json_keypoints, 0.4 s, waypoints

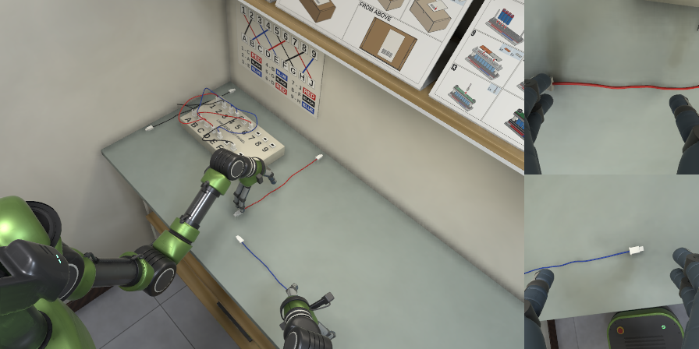R 515 -75 140, 52 13 -84, -12 -97 -22, 123, tips 0 -71 146, 12 69 146, -12 69 147. L 703 347 42, 14 0 -99, 99 -1 14, 122, tips 0 71 146, 12 -69 146, -12 -69 147. Base. Camera 107 -370 1218, 43 49 -76, 76 -66 0
{"right": {"points": [452.8, -90.4, 240.8, 523.6, -5.5, 155.5, 506.6, -143.6, 123.5], "thumb": [0.0, -70.5, 145.8], "index": [11.5, 69.3, 146.5], "middle": [-11.5, 69.4, 146.7]}, "left": {"points": [686.8, 346.8, 160.6, 773.8, 345.8, 51.6, 632.8, 347.7, 31.9], "thumb": [0.0, 70.6, 145.8], "index": [11.5, -68.7, 146.4], "middle": [-11.5, -69.2, 146.6]}, "base": [0.0, 0.0, 0.000]}

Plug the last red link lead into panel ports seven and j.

{"right": {"points": [452.4, -90.3, 241.1, 523.2, -5.5, 155.8, 506.3, -143.5, 123.8], "thumb": [0.0, -69.8, 145.8], "index": [11.5, 68.8, 146.4], "middle": [-11.5, 68.5, 146.4]}, "left": {"points": [686.8, 346.6, 150.1, 774.0, 345.6, 41.3, 633.5, 347.5, 21.3], "thumb": [0.0, 70.5, 145.8], "index": [11.5, -68.9, 146.4], "middle": [-11.5, -68.7, 146.6]}}
